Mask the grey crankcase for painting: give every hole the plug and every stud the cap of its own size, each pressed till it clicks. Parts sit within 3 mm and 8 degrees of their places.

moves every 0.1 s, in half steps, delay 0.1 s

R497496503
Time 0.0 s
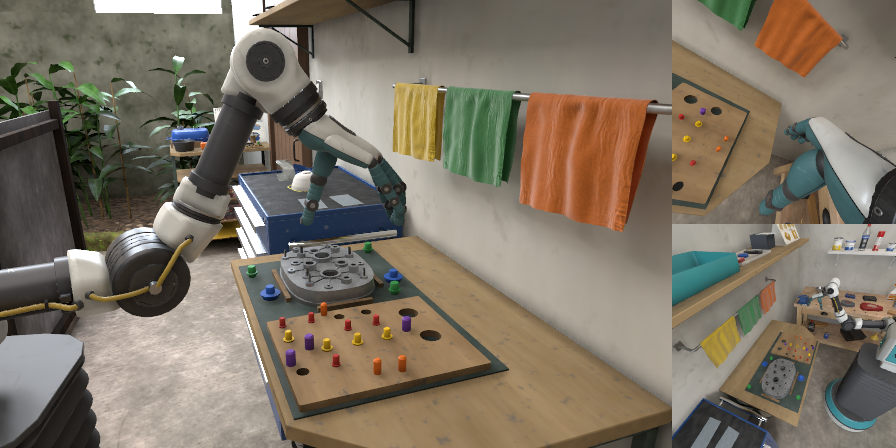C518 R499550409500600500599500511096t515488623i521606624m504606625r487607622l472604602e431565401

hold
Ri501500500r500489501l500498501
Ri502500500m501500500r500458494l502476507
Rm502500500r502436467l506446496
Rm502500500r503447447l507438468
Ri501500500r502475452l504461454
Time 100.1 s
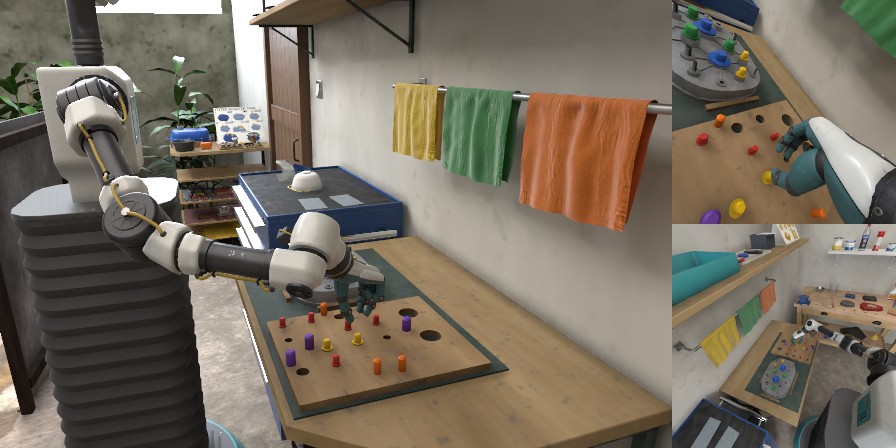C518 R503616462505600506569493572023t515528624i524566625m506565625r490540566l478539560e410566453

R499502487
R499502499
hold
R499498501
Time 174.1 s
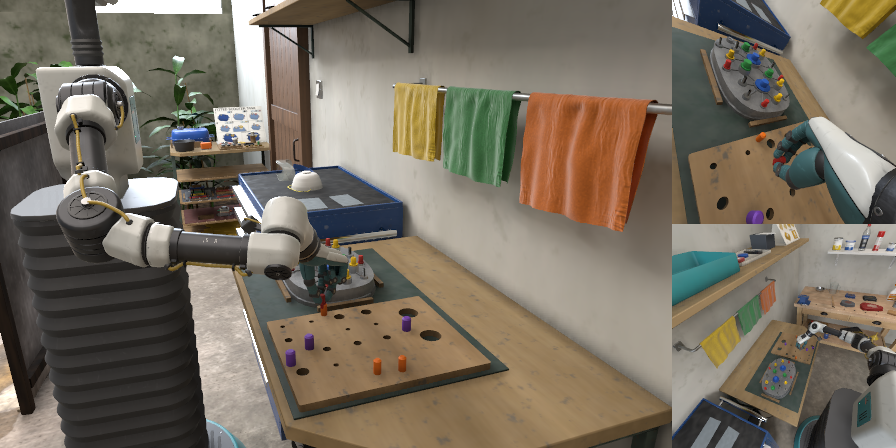C518 R485611476504600505555494583003t515537624i524555625m506557625r491540559l479540554e397561442

R476482609501496499500t501510497r499501498l500501498
R476484612500496500500
R478484610501496501500
R478486610501496501500r500501499l500501499
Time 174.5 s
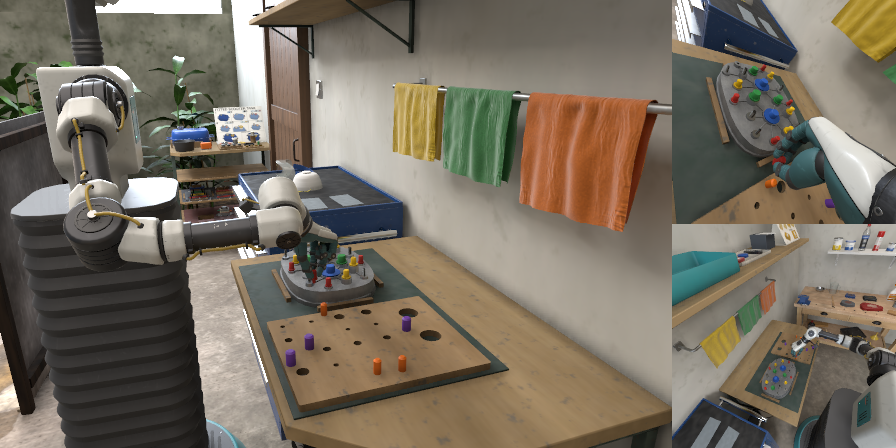C518 R480608499504600505552493585003t516537624i524555625m507556625r490541557l479541552e396567446

R478488608500494500500
R478490610
R478492610500496500500r500502499
R476494612500496500500
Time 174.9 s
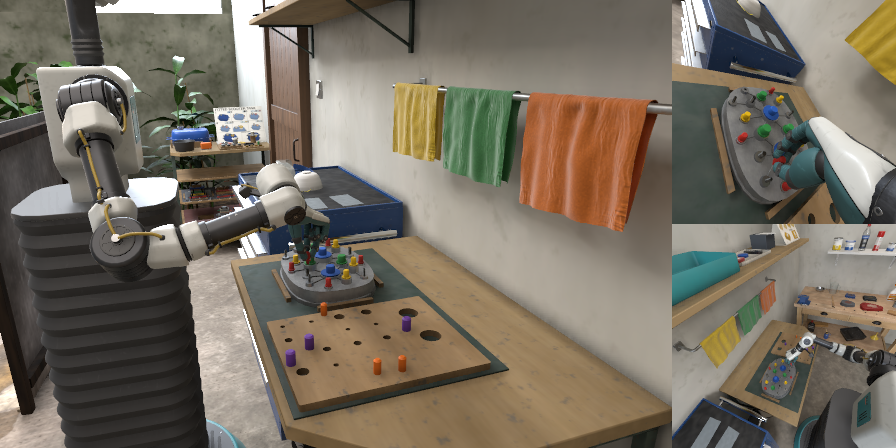C518 R475606524504600506549493587003t516537624i524555625m507556625r490542556l478542551e400582463

R476496612500496500500
R476496609500496500500
R476498606500496500500
R478500605500496500500
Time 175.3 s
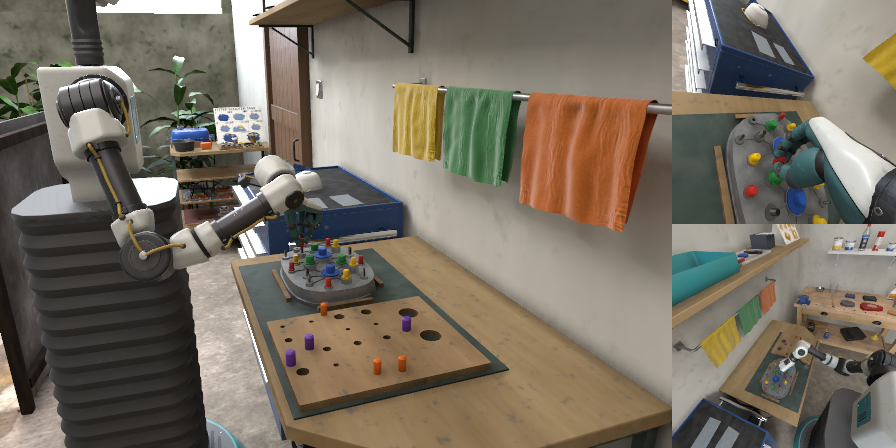C518 R471606544503600505547494588003t516537624i524555625m507556625r490543556l478542551e401591480

R478504599500496500500
R480504585501496499500
R485504569501496499500
R490504547
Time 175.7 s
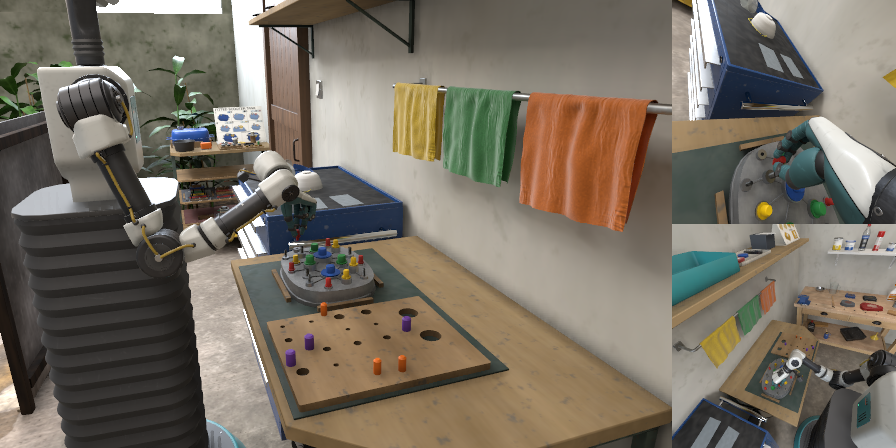C518 R467607563504600506545493589003t516537624i524555625m507556625r490543556l478542551e398597502

R493504530501498501500
R494504514
R497504506500500500500
R499502501
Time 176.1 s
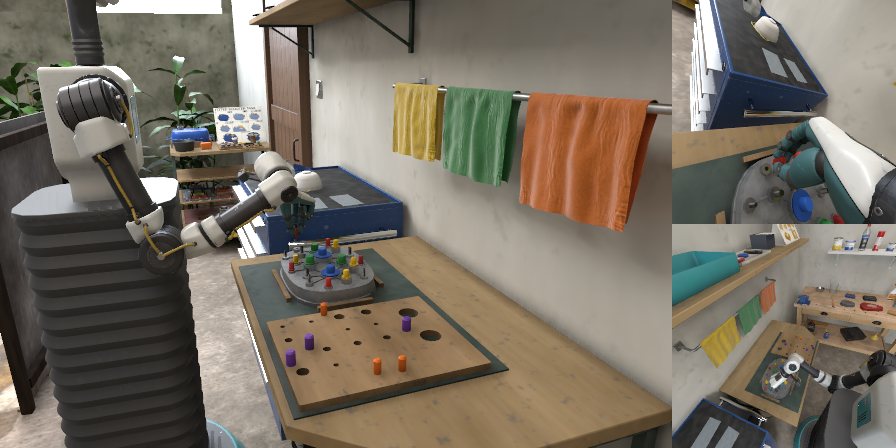C518 R466608568503600506544493590003t516537624i524555625m507556625r490543556l478542551e397598510

R499500501
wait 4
R499498501
R499500501
hold
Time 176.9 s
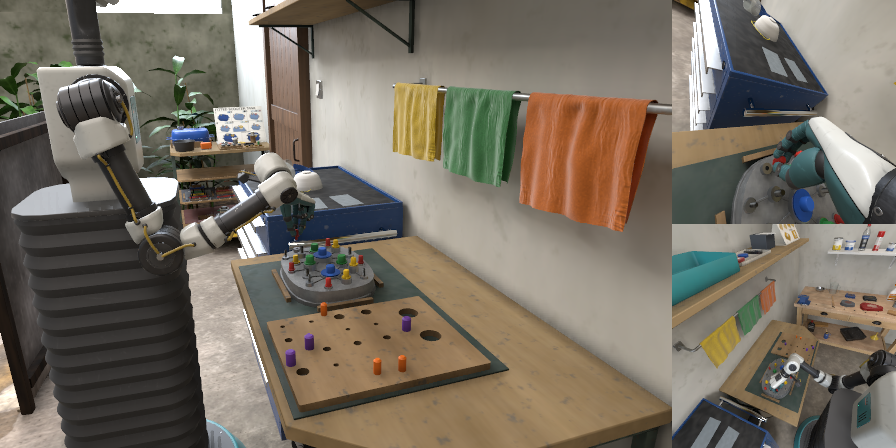C518 R466609568503600506544493590003t516537624i524555625m507556625r490543556l478542551e396599510

hold
Rt500511497i499496499
hold
R499504501
R500514500
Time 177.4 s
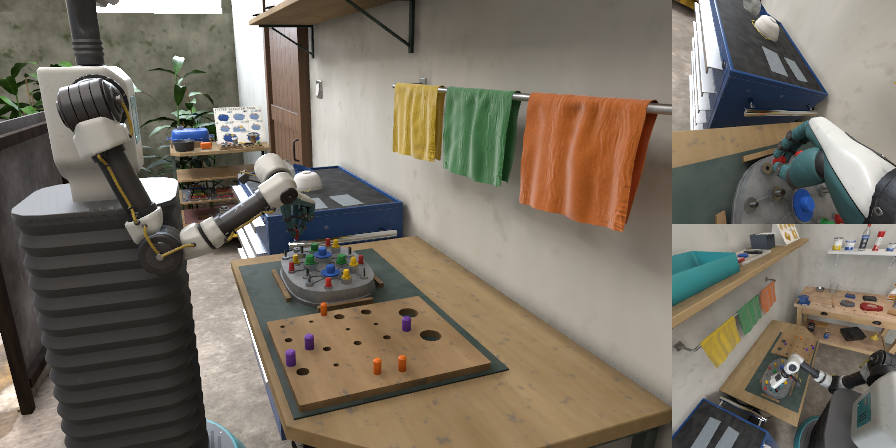C518 R466609568503600506544493590003t516537624i524555625m507557625r490543556l478542551e396599510

R500522500
R499522501
R499518501
R499514501
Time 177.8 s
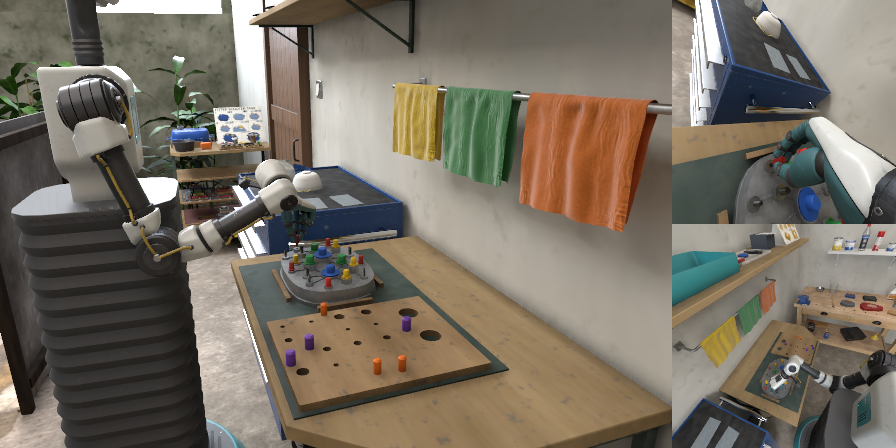C518 R466614568503600506544493590003t516538624i524555625m507557625r490543556l478542551e394599510

R499512501
R497510503
R497506503
hold
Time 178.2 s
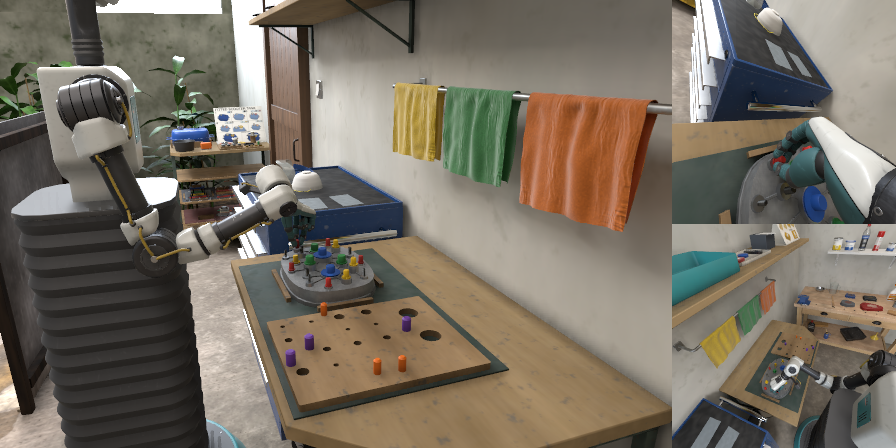C518 R466616568503600506544493590003t516537624i524555625m507557625r490543556l478542551e393600509

hold
R499506501t500512495i498494498
R499514501t500515494i498493497m499492497
R499520499t500516494
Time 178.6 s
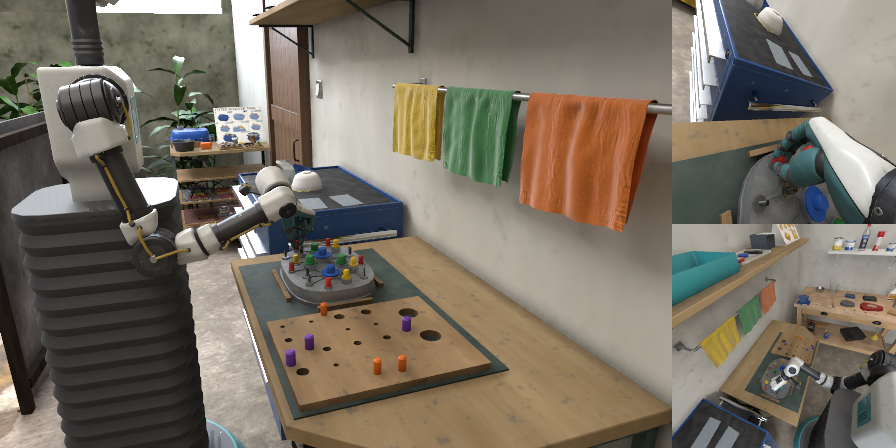C518 R466617568504600507544493590003t515537624i524555625m507556625r490543556l478542551e392600509

R497528497
R497534497
R497538497
R499540496
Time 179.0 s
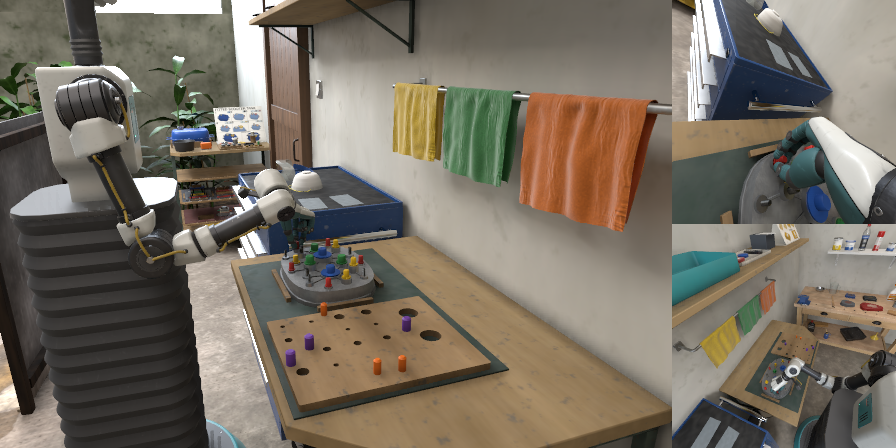C518 R466618568505600508544491589002t515538624i523554625m506556624r490543556l478542551e391600509

R499538496
hold
hold
R499522499t502512496i499496499m500494499
R500506500t501509497i499497499m500496500
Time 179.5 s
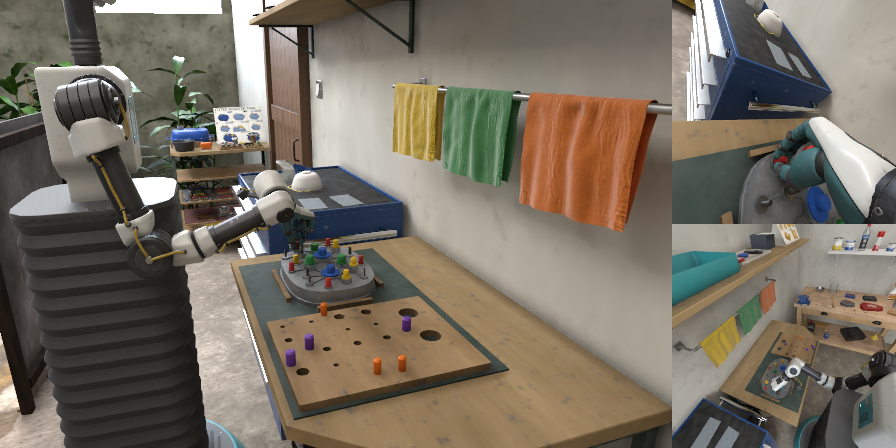C518 R466618568506600508544490589002t515538624i523554624m506556623r490543556l478542551e391600509

R500496503t501507498i499498499m500496500
R500488503t500505498i499498499m500497499r500500501
R500486503t500505499r500499501l500500501
Rt500504499i500498500m500497499r500499502l500499502
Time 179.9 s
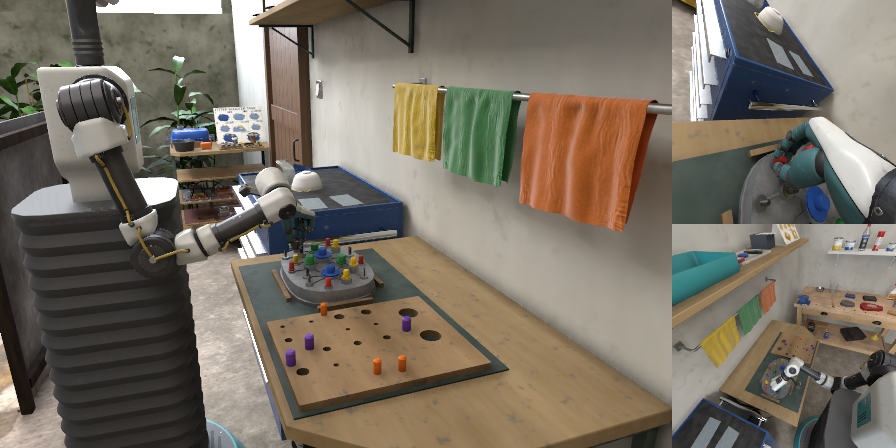C518 R466617568503600506544493590004t515537624i524555625m506557625r490543556l478542551e393600509

Rt500504499i500498500m500498499r500499503l501499503
hold
Rt500504499m500498499r500499502l501499502
Ri499499499r500499502
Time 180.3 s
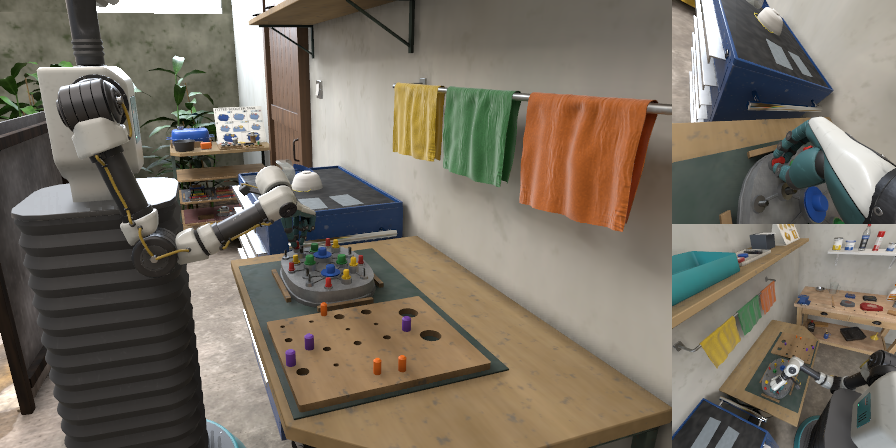C518 R466616568503600506544493590005t515536624i524555626m506557625r490542559l479541554e393600510

R499494501t500503499m500499499
Rt500501500i500499500m500499500r500501500
R499492501t500499500i500501500m500501500r500501499l500501499
R499482501t500497500i500503500m500504500
R499472496t500495500i500507500m500506500
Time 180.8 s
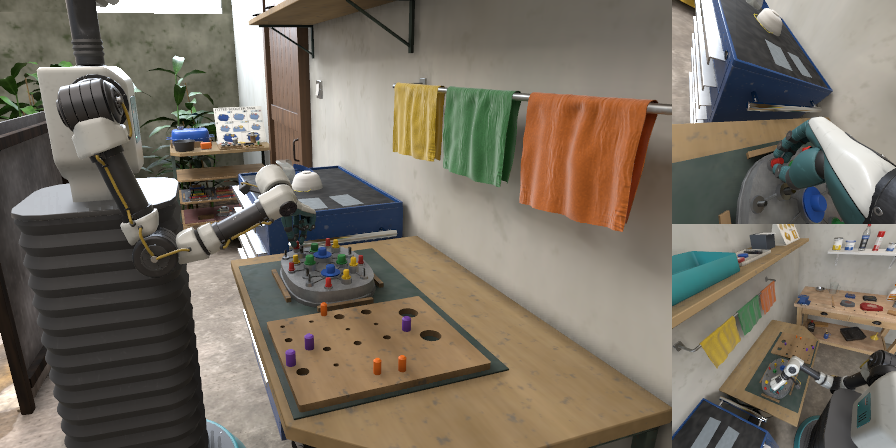C518 R466615568503600506544493590007t515534625i524556626m506557625r490542560l479540554e393600510

R501462473t500490500i500512500m500510500r500499503l500499502
R504460445t500492500r500499504l500498503
R511466415t500495500i500505500r500499504
R512476397500502500500r500499503l501499503
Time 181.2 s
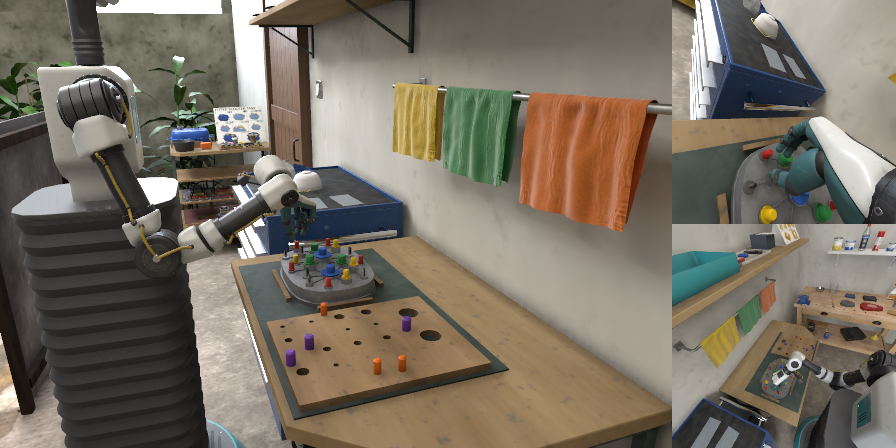C518 R467608560503600506544493590026t515526625i524568626m506567625r491541563l479539556e397598503

R512484388r499500502
R511492387
R511496390r500500501l500500501
R512500388499502501500
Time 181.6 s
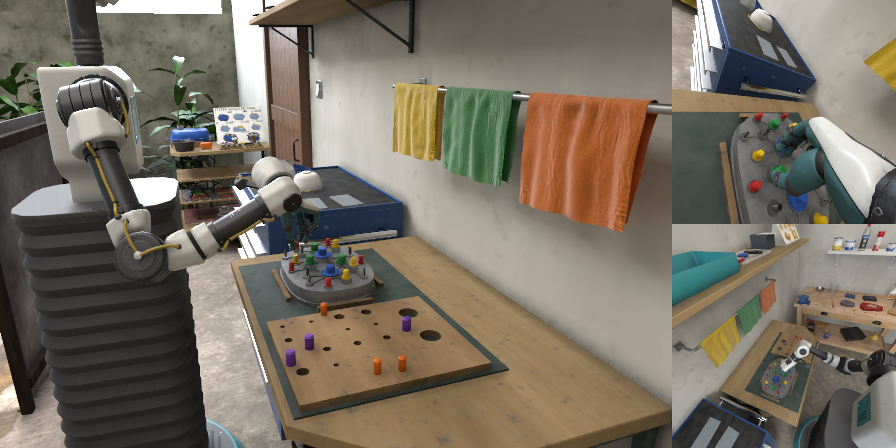C518 R470606537504600507545492589028t515525625i524568626m506568625r490541565l479539558e400590477

R512500388l500501501
R512504388
R512506388
R512508388500502500500
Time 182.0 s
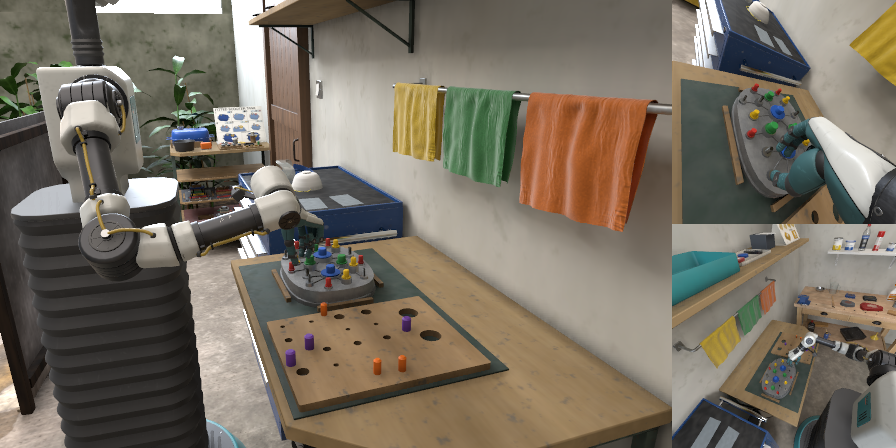C518 R473607513503600506546493589028t515525625i524568626m506568625r490541566l479539559e397576454

R514508387
R512508388
R512510388
R512512391499502499500
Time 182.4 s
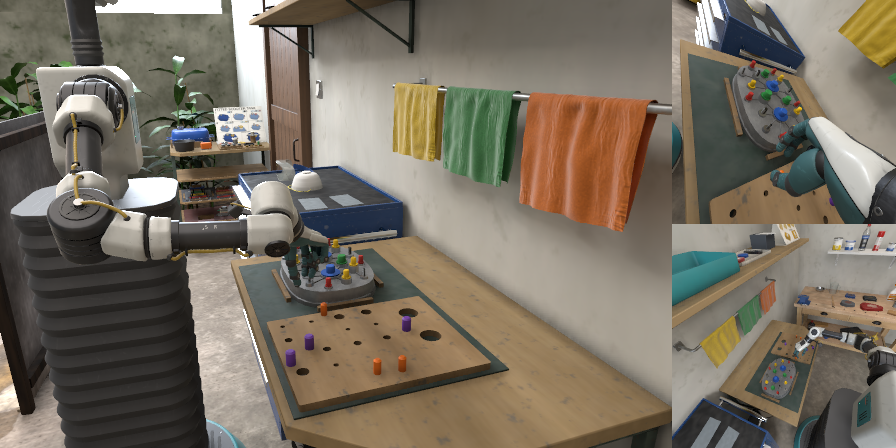C518 R476609489503600507546493588028t515525625i524568626m506568625r490540566l479539559e393561441

R512514394
R512514397
R510512414
R508510432
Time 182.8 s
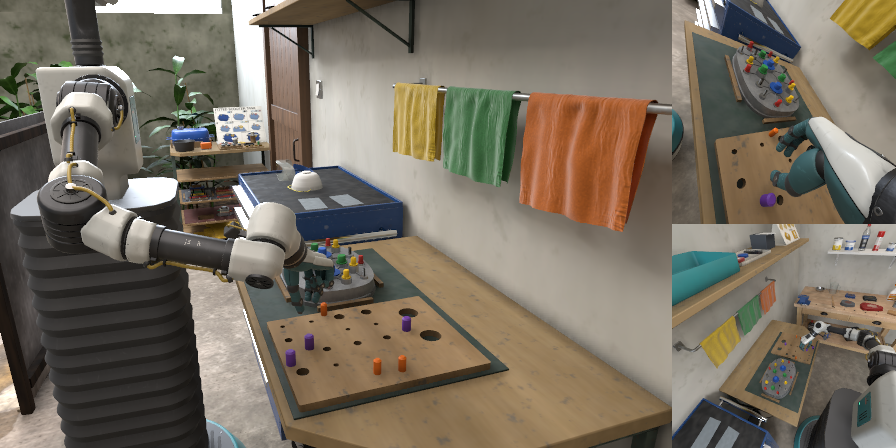C518 R479612466504600507547492588028t515525625i524568626m506568625r490540566l479539559e392555437

R504508456499502501500
R501506473
R500506489
R500504497
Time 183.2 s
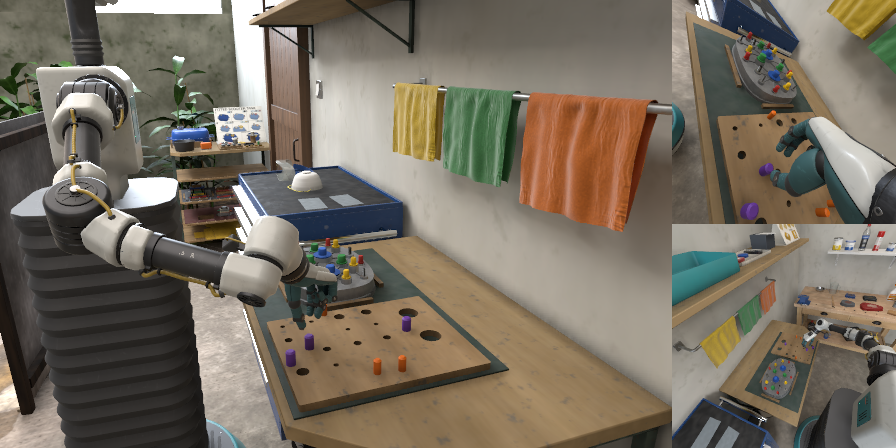C518 R480614457503600506548493588028t515525625i524568626m506568625r490540566l479539559e394556438

hold
hold
R499498504
hold
hold
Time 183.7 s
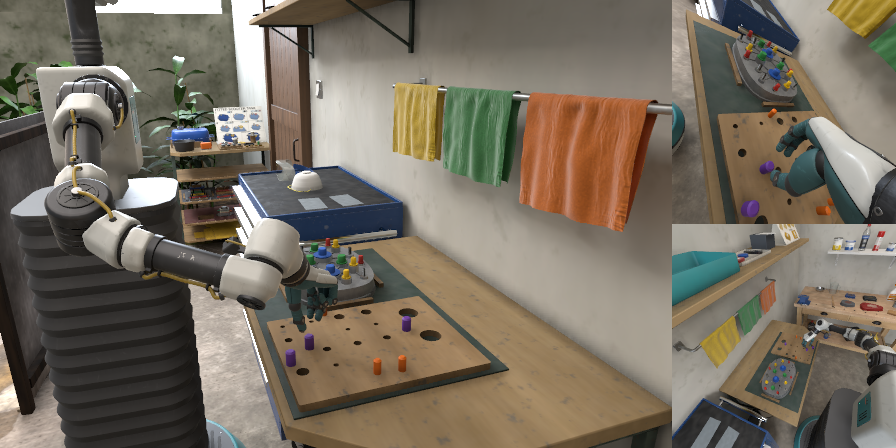C518 R480615457503600506548493588028t515525625i524568626m506568625r490540566l479539559e394557439

R499496501
R499504501
R499516501
R497526503
R497528503
